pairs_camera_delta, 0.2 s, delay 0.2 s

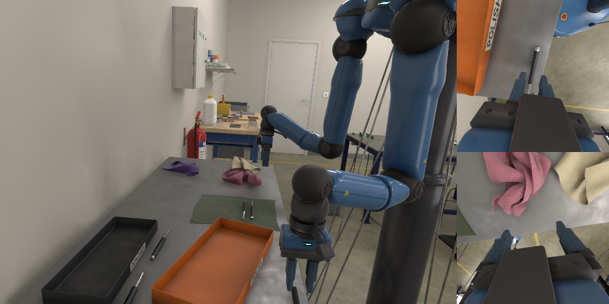R 171 41 1358, -5 97 25, 6 -24 97, 94. L 150 276 607, -5 97 24, 100 7 -7, 30. Base. Camera 469, 5 -97 -24

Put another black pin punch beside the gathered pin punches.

R: position x=+0 y=+0 z=+0 | L: position x=-1 y=+10 z=+2 rotation rx=-0.2 ry=+0.0 rz=+0.0 grip=+1 | base forward=+0 left=+0 turn_left=+0.0
